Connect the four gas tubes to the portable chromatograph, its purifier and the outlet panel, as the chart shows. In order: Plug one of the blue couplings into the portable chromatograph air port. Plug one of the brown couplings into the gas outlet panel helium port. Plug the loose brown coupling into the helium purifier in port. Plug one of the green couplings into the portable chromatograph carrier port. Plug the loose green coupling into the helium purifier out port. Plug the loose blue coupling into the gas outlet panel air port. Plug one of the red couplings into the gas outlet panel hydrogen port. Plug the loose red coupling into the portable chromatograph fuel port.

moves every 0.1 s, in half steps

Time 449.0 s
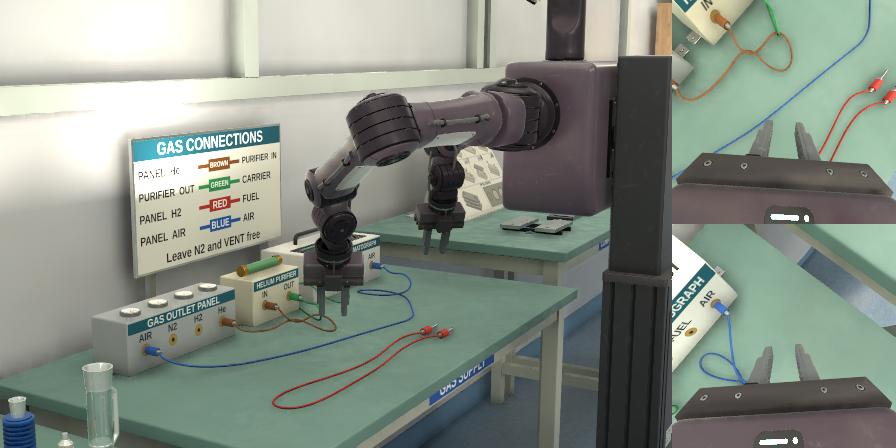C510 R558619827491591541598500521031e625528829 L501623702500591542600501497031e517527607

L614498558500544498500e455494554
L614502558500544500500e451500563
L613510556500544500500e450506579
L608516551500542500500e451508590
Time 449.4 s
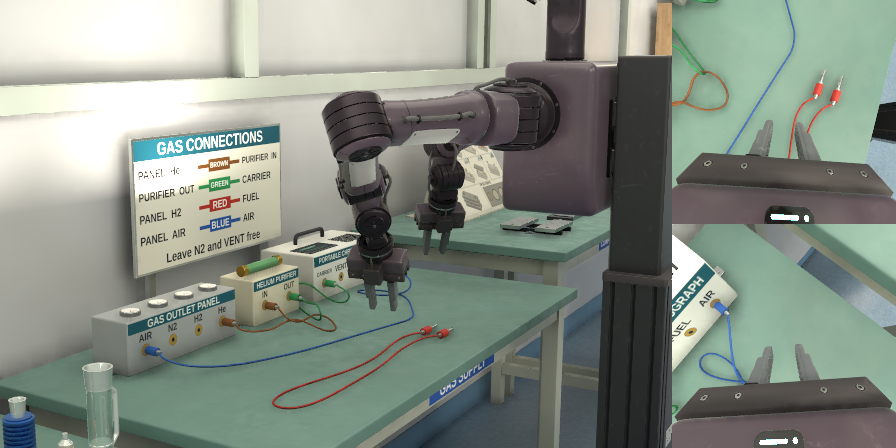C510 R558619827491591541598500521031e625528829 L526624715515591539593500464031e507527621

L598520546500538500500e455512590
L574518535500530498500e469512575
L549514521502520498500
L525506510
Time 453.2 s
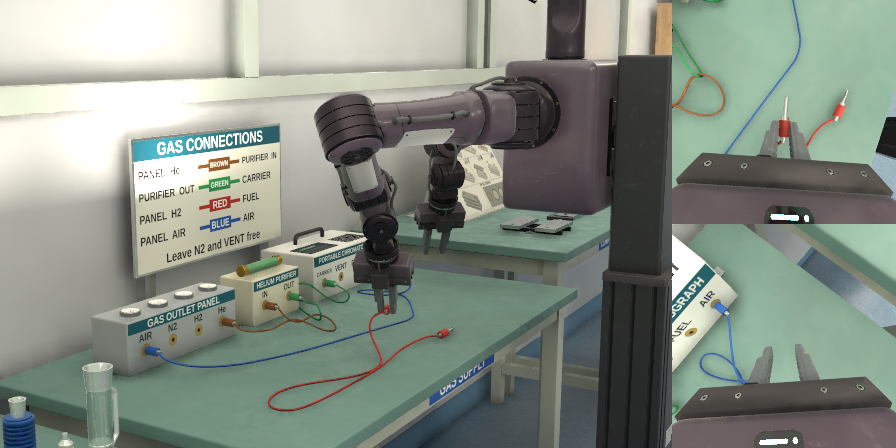C510 R558619827491591541598500521031e625528829 L521627717508591542598500481014e506528622

L383500447500438500500
L383498447500438502500
L383500445500438502500
L383500445500438502500
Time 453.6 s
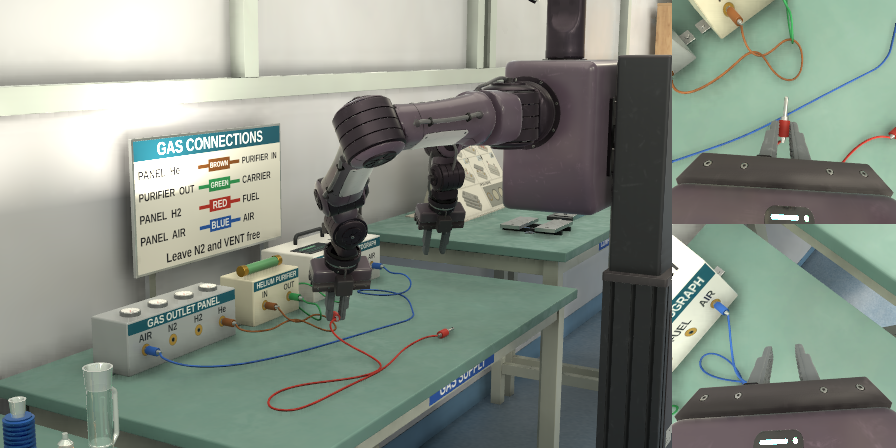C510 R558619827491591541598500521031e625528829 L495627706488591541596500528014e513528611

L385498446500438500500
L385498444500438500500
L385500446500440502500e487492513
L388502451498444502500e478494524
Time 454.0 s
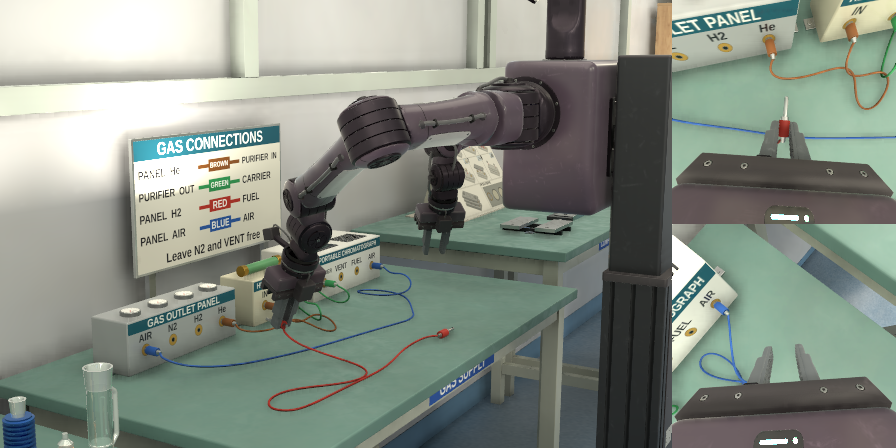C510 R558619826491591541598500521031e625528829 L469627694471590531573499569014e514528610

L396508471498456502500e469502538
L410520492500468500500
L434520510500484500500
L460516516500494502500
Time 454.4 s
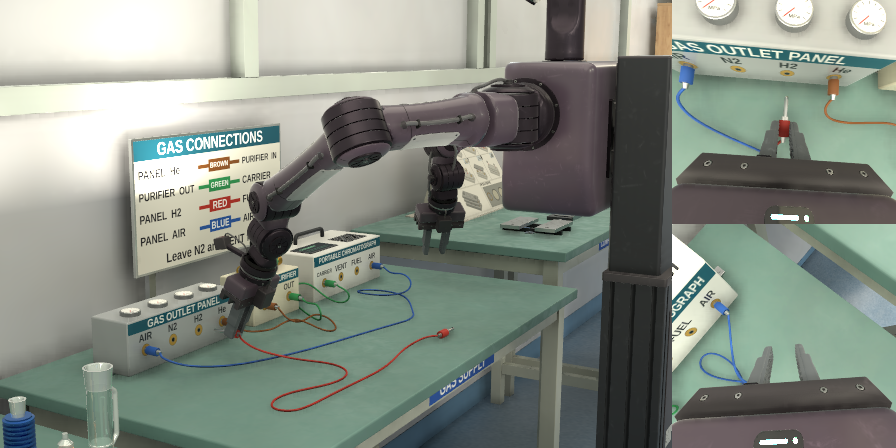C510 R558619827491591541598500521031e625528829 L449631691465591523553499585014e508529620

L483506513
L499500504
hold
L502498498
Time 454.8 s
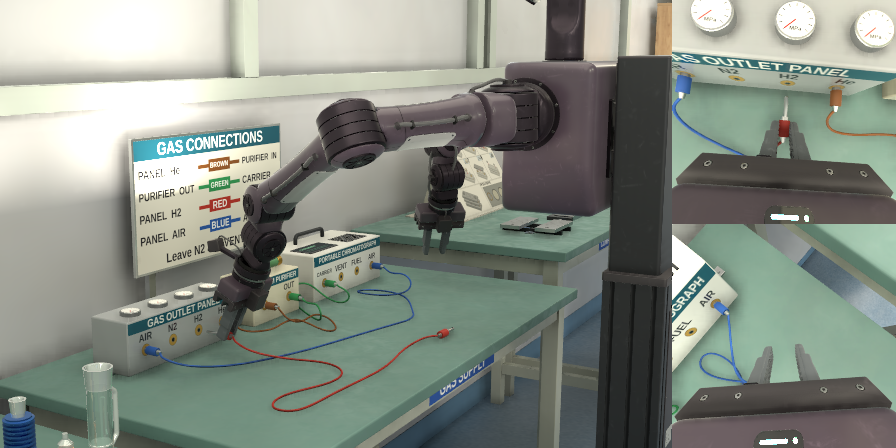C510 R558619826491591541598500521031e625528829 L447632693464590522552500585014e506530622

L500498500
L492498507
L485498511
L481498512
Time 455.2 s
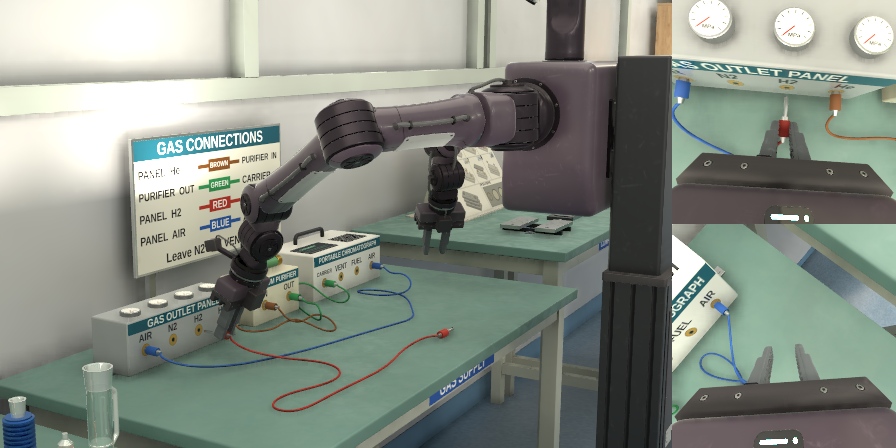C510 R558619826491591541598500521031e625528829 L445632694464590522553500585014e505530624

L481498512
L481498510
L483496511
L483496511
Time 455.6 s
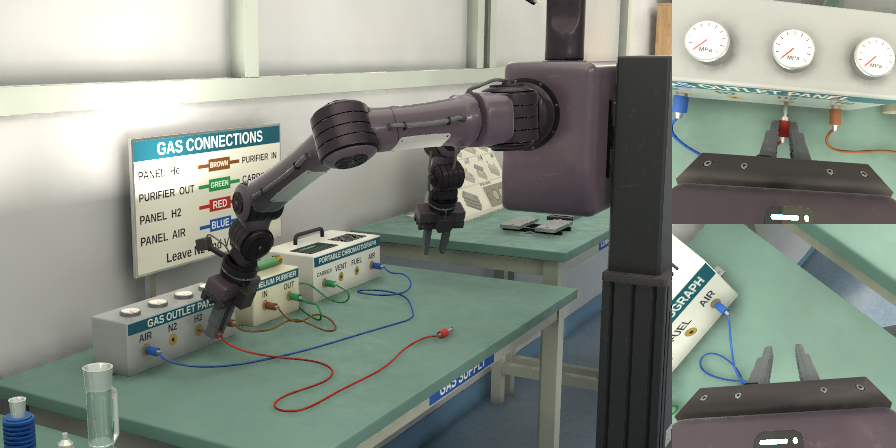C510 R558619826491591541598500521031e625528829 L440632696464591522553500585014e504531628

L481494512502500502500
L476494515
L476496515
L472494516
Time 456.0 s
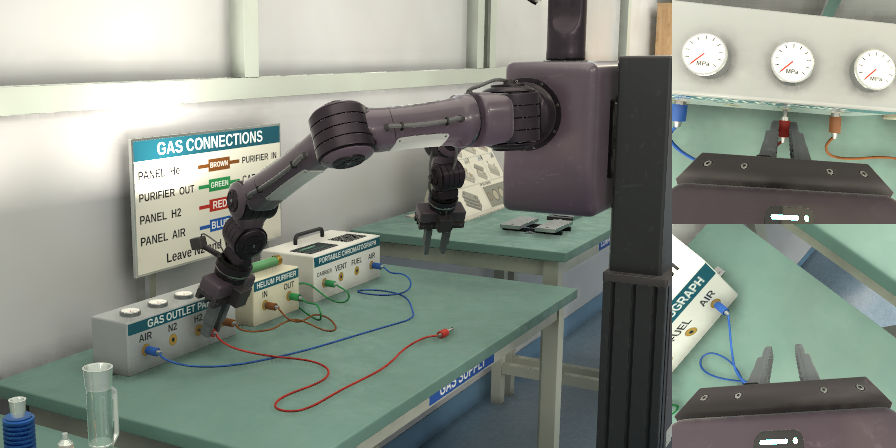C510 R559619826491591541598500521031e625528829 L438632698465591522553500585014e502531631

L467494519
L469494518
hold
L484494509
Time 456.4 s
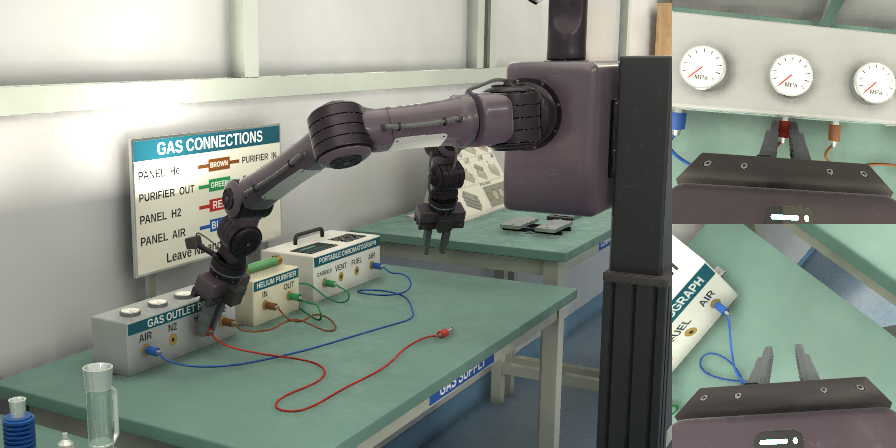C510 R558619826491591541598500521031e625528828 L436632699465591521553500585014e502531634

hold
L486494509
L491496504
L498496502503500503517
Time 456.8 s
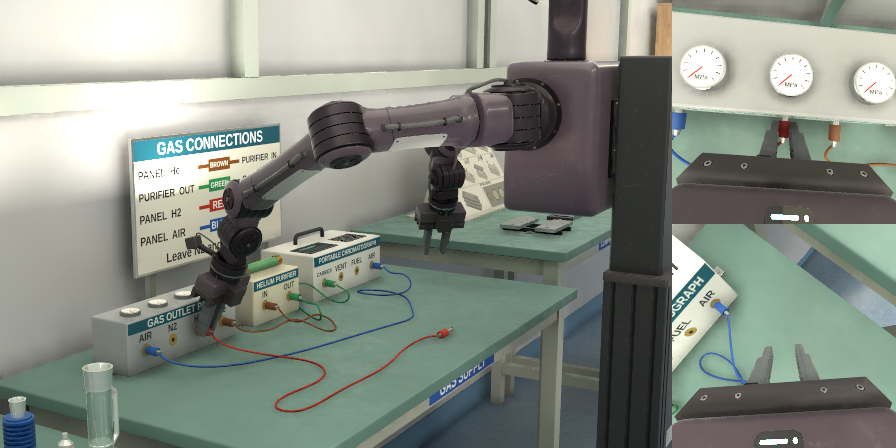C510 R559619826491591541598500521031e625528829 L436632699465591521553500585014e502531634

L500498500502500502500
hold
hold
hold
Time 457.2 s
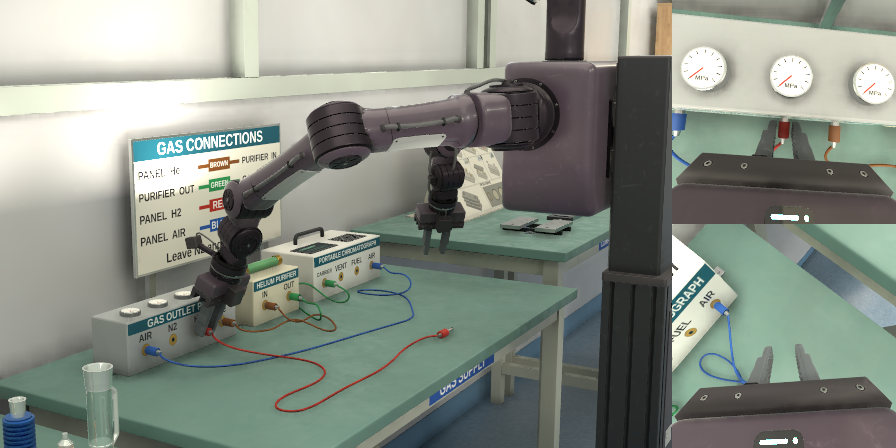C510 R558619827491591541598500521031e625528829 L435632700464591522553500585028e502531633

hold
L505496497
L512488492
L521478488
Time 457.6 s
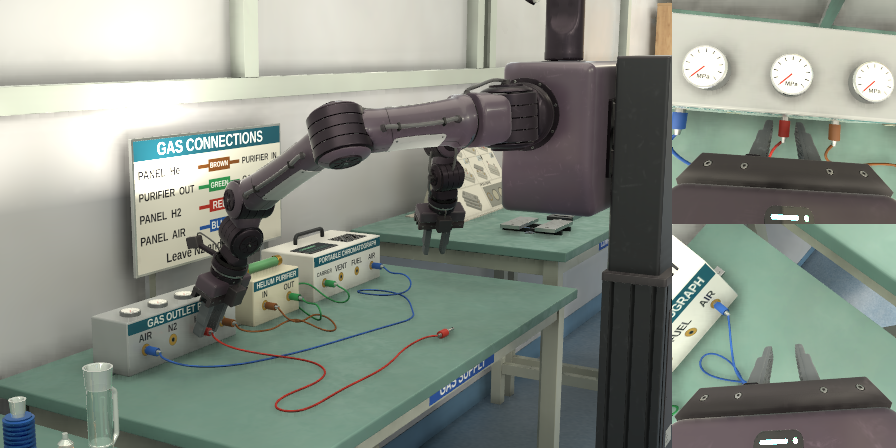C510 R558619827491591541598500521031e625528829 L436631699464591522553500585031e502531631

L533468481
L543462475e517478459
L552454469
L559450464
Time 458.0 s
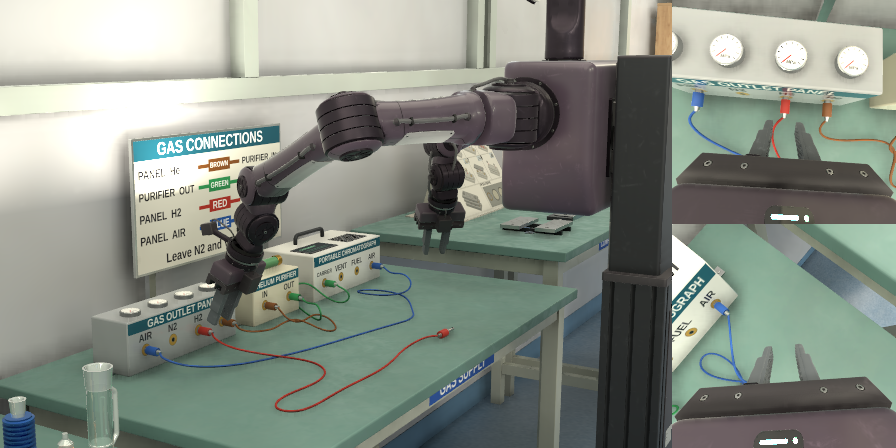C510 R558619827491591541598500521031e625528829 L445623693464590522553500585031e507527621

L559452464502500500500
L556456467
L543466475
L528478486500500500500
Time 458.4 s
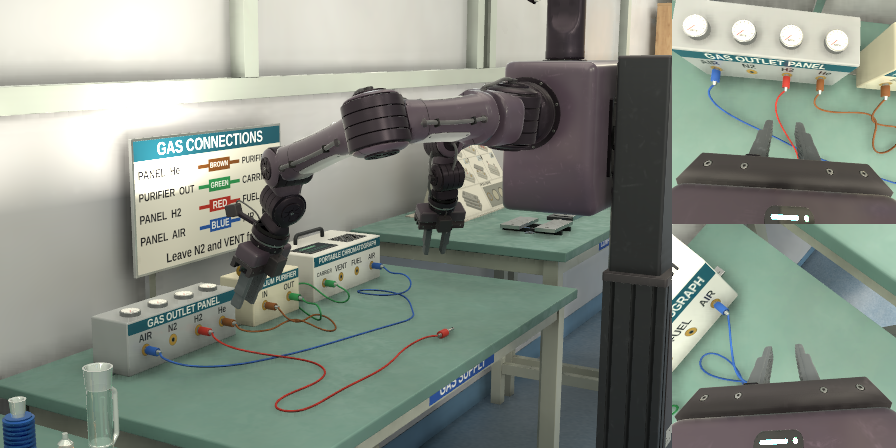C510 R558619826491591541598500521031e625528829 L456614686463590523553499585031e516525608

L514490493
hold
hold
hold
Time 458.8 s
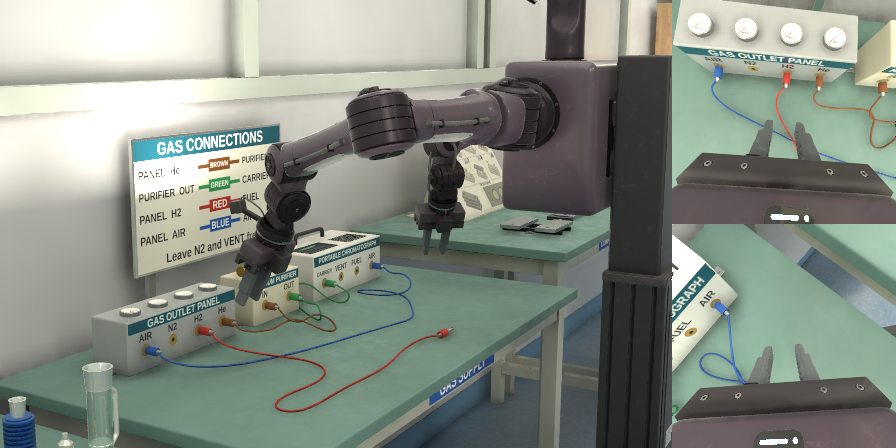C510 R558619826491591541598500521031e625528829 L458613685463590523553500585031e517525607

hold
hold
L504498501
hold
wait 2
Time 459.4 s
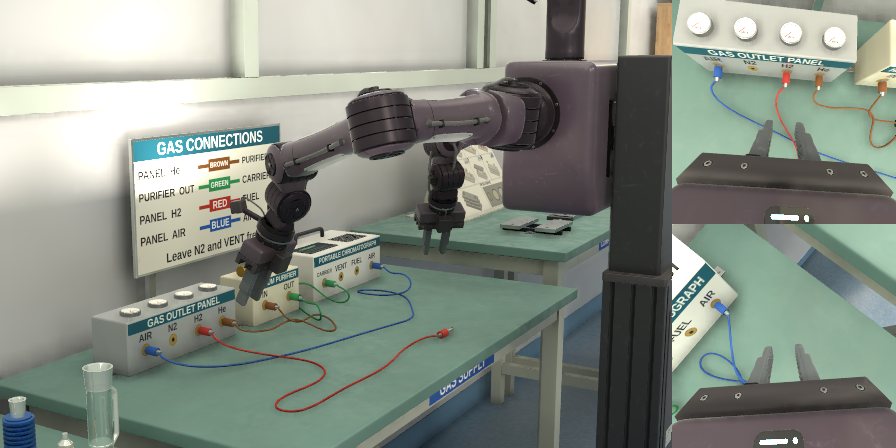C510 R558619826491591541598500521031e625528829 L458612686463590523553500585031e517525607

B500503500
B500513500
B500527500
B500540500
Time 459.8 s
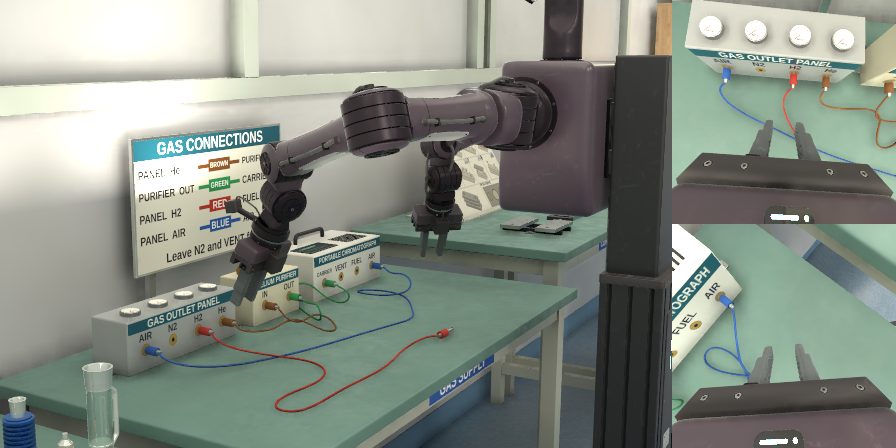C510 R556620823491591541598500521031e622528824 L456612682463590523553500585031e514525602

B499549500
B499554500
B500554500
B500550500
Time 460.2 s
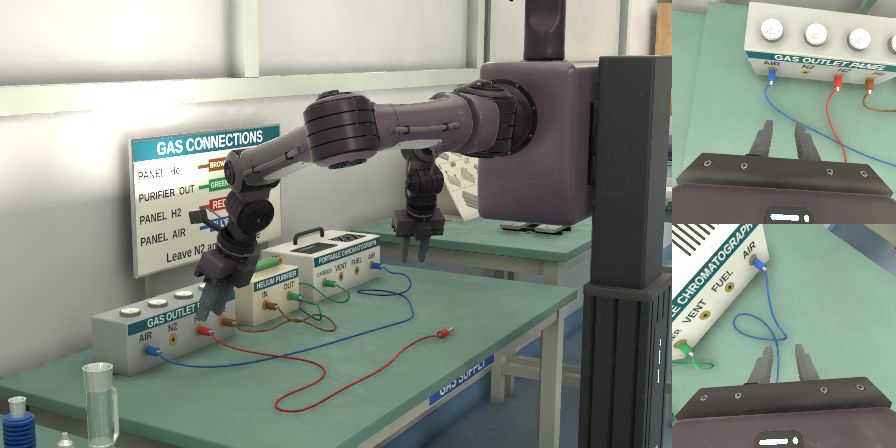C510 R542619799491591542598500521031e611528804 L442613658463590523553499585031e503525583

B500543500
B500533500
B500520500
hold
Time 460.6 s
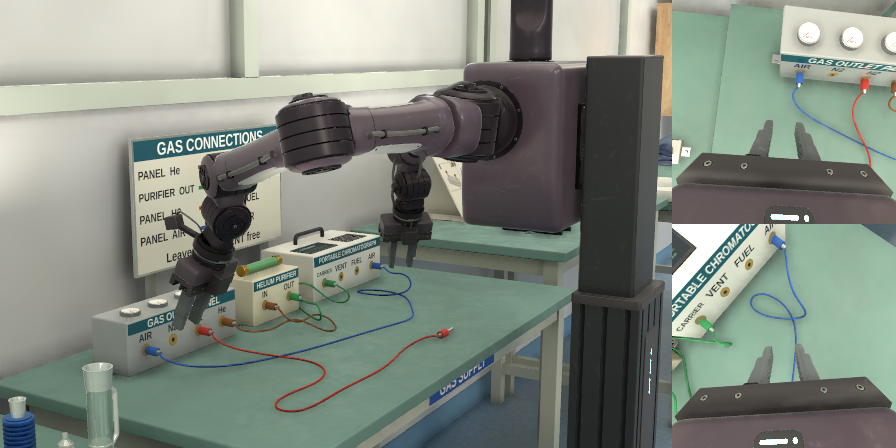C510 R535619788491590542598499521031e603528791 L435613647464590523553499585031e495525570

hold
hold
L502498498
hold
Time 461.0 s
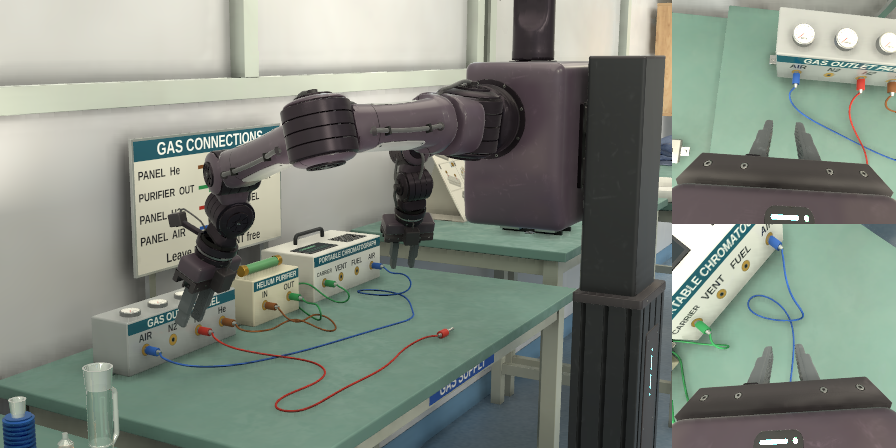C510 R536619790491591541598500521031e603528792 L436612649463590523553500585031e495525570

hold
hold
hold
hold
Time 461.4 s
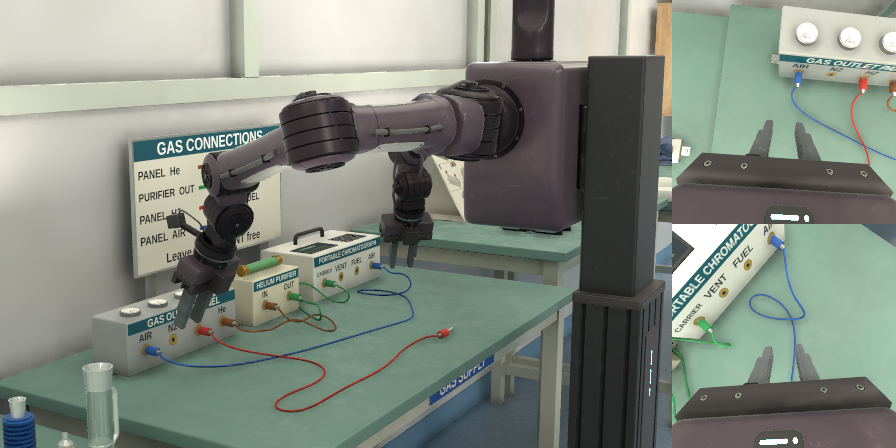C510 R536619789491591541598500521031e603528791 L436612648463590523553500585031e495525570

R506500483500506500500e480494500
R509502459500514500500e454484494
R514504429500522500500e425476485
R521506404500532500500e397470475 Le497500505
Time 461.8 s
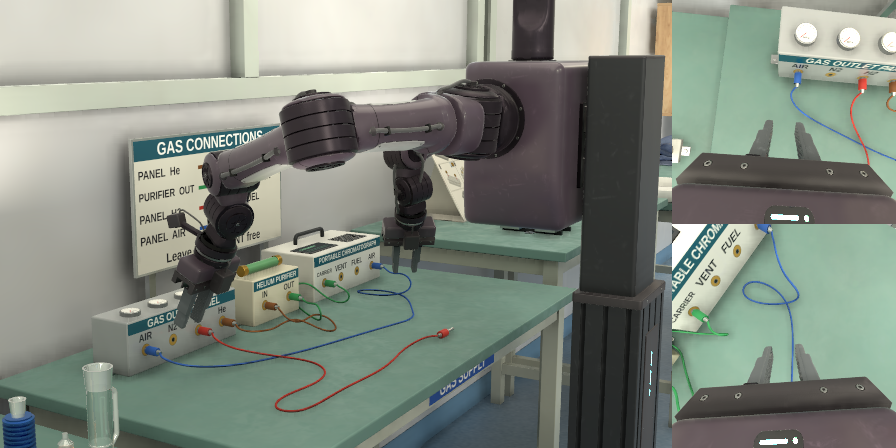C510 R538620778496591542600500509031e594525790 L436612649463590523553500585031e495525570

R527508389500538500500e373464455
R528510381500540500500e363458435
R529508379500540500500e367460417
R529508379500540500500e378464403
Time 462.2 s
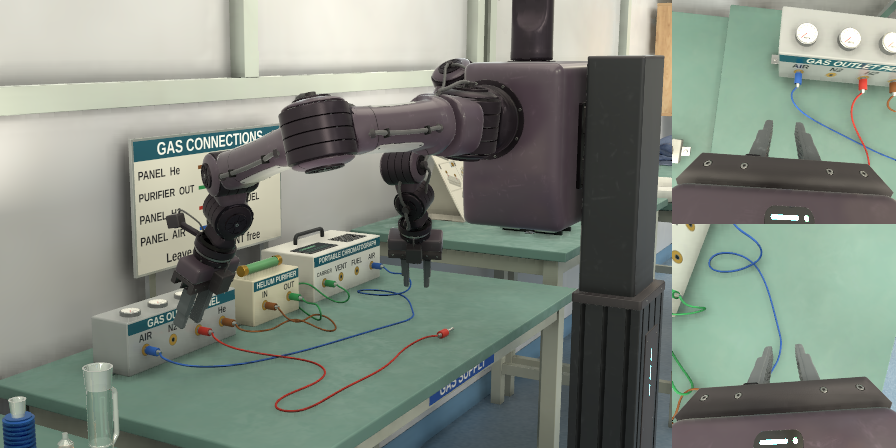C510 R543622752508590542598501479031e566516778 L436612648463590523553499585031e495526570

R529514379498542500500e393470392
R528518381498542500500e409478385
R525520387498538500500e429496396
R523524397498534500500e447508408
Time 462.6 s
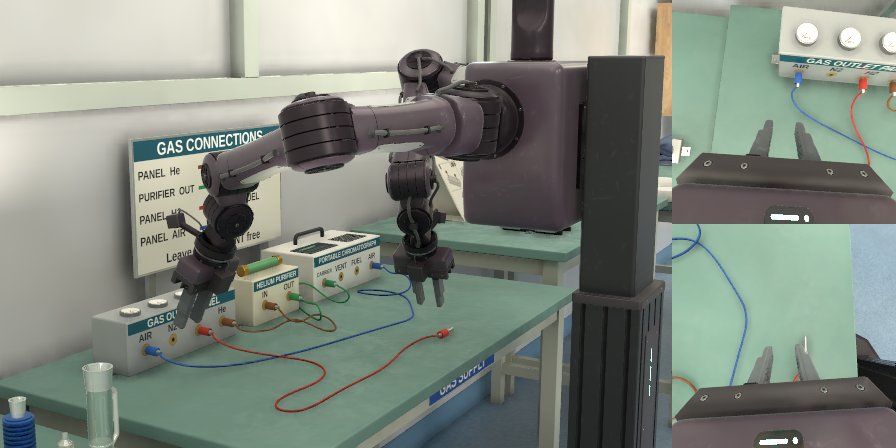C510 R548626727520590538587501452031e545512754 L436612648463590523553499585031e495525570

R518522420498526500500e466514441
R514516448498518500500
R508508475
hold
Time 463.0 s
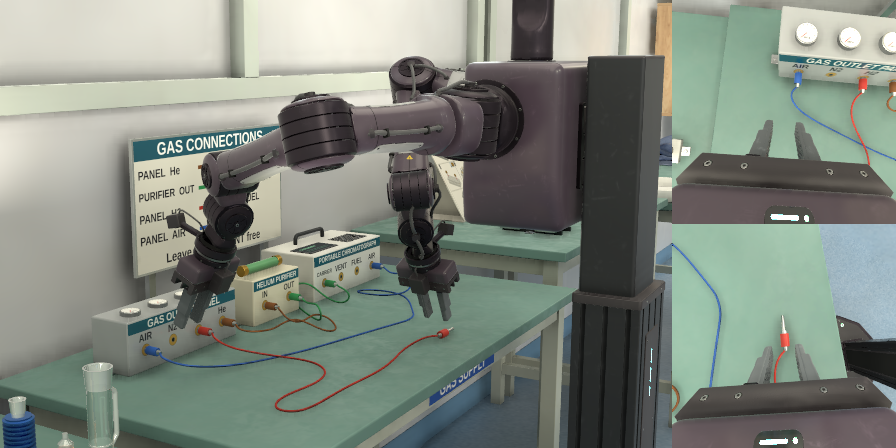C510 R550629717524591535582500442031e540515745 L436612648463590523553500585031e495525570

hold
hold
R507510506
R512524511
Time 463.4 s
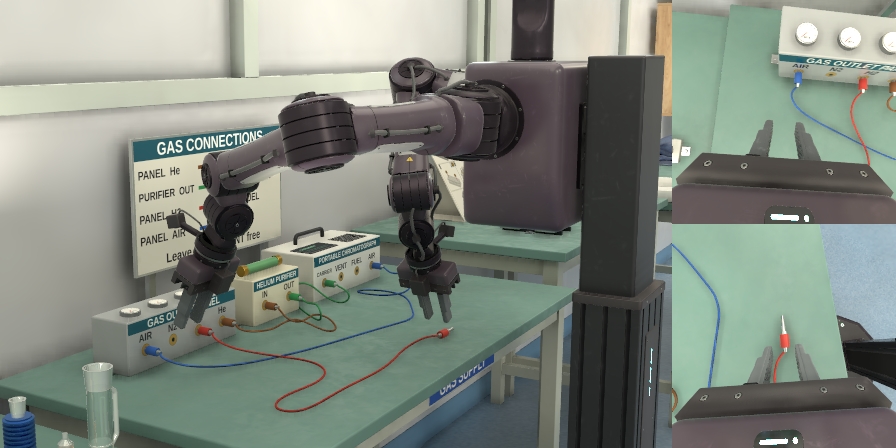C510 R551631718524591535582500442031e540516746 L436612648463590523553499585031e495525570

R515534516500498500500
R513536517
R510532512500498500500
R507526506
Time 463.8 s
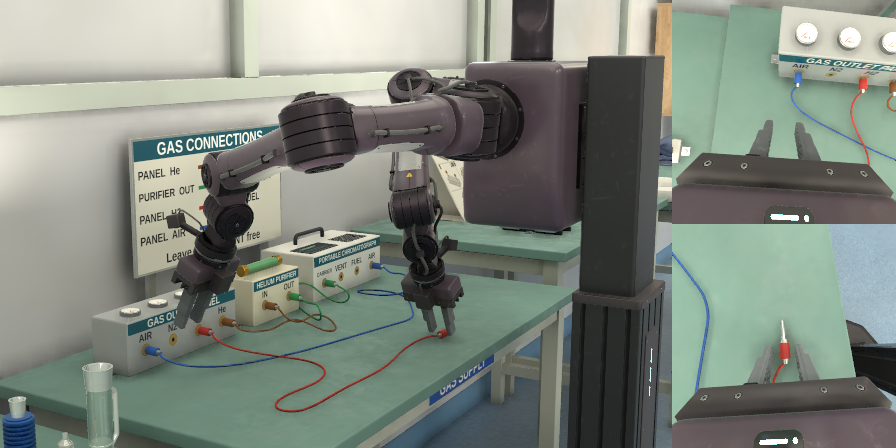C510 R553638721524590535582500443031e540521746 L436612648463590523553500585031e495525570

R505514503
R504504501
hold
R502500500500500500469
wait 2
R502498500
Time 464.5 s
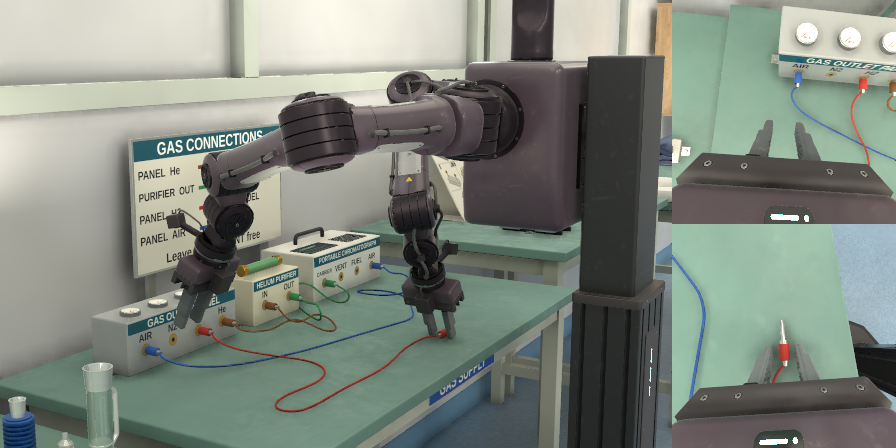C510 R553640721524590535582500443031e540523746 L436612648463590523553500585031e495525570

hold
hold
hold
hold
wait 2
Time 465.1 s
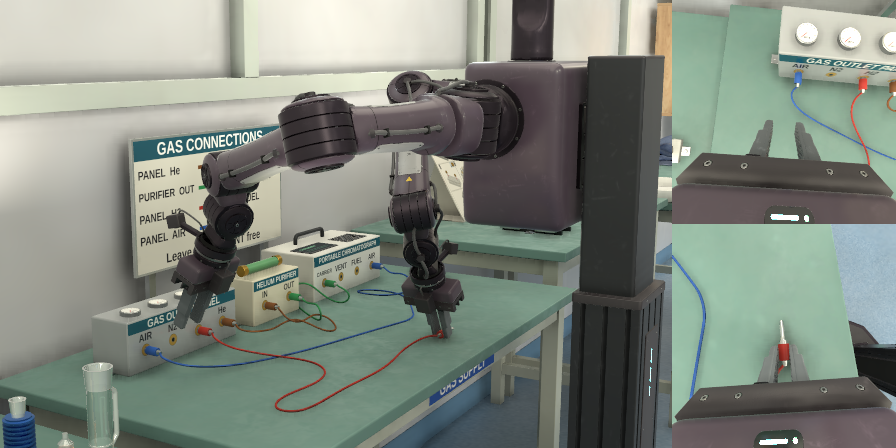C510 R553640721524590535582500443014e540523746 L436612648463590523553500585031e495525570

R502480500
R501458504500498500500
R498442526500488500500e515442518
R491438557500474500500
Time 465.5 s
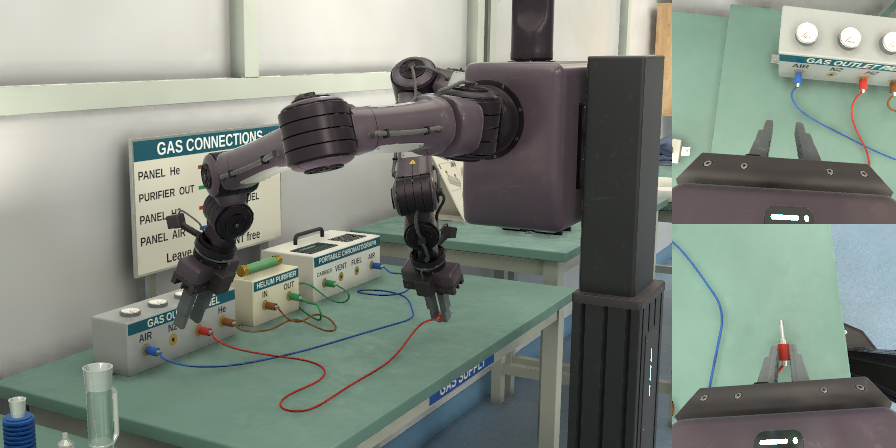C510 R552630725522591537586500449014e541515748 L436613648463590523553499585031e495526570

R484458591500458500500
R479486614500444500500e548466568
R476498626500440500500e569494597
R476500628500438502500e597512616
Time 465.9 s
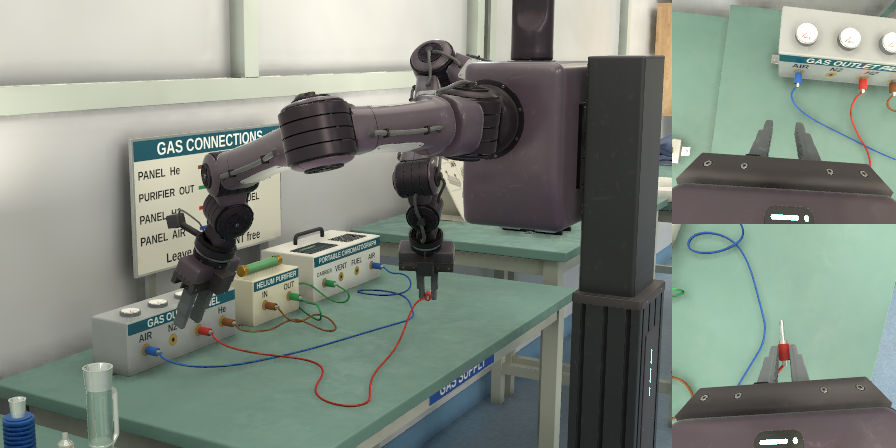C510 R547627750506591541599500488014e553507763 L436612648463590523553499585031e495525570

R479500622500438502500e622514615
R480498618502440500500e624500589
R480498610502446500500e628498569
R478498600500448502500e646518563
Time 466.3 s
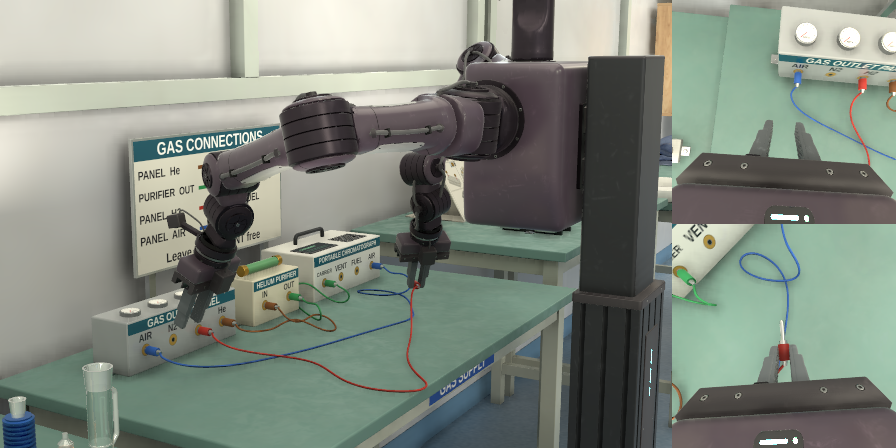C510 R543627772490591541597499526014e581508784 L436612649463590523553500585031e495526570

R480498598500450502500e651532550
R482498598502450502500e637538530
R482500598502448502500e618536514
R477500605500446500500e600542504
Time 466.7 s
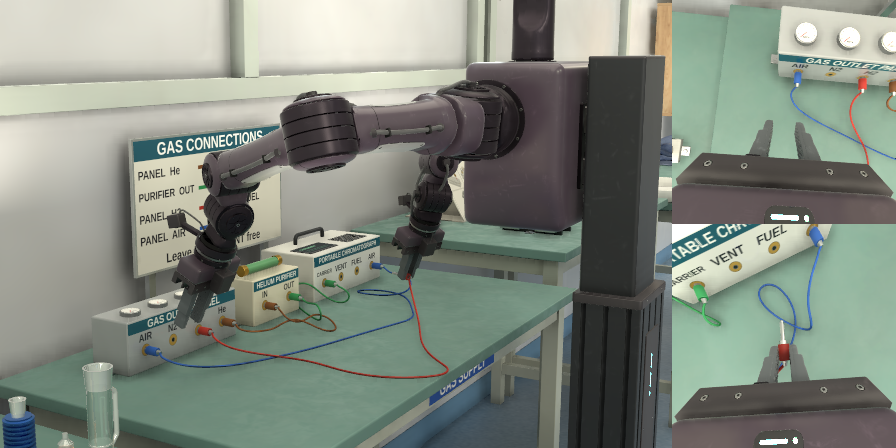C510 R538627797473591533577500564014e611515791 L436612649463590523553500585031e495526570

R471500610500444500500e567546501
R465508601500452500500e518538502
R455516582502466502500e472530506
R455520556502482502500e457528507
